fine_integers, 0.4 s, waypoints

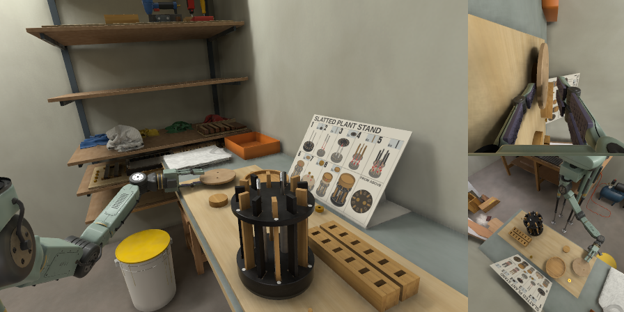R 649 602 849, 99 1 -10, 10 0 99, 38. Base. Camera 532 -452 1272, 24 92 -31, 95 -28 -9
64903,60211,84936,12799,12907,11642,3810,0,0,0

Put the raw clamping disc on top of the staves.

64903,60211,84936,12795,12915,11651,7,0,-8,0
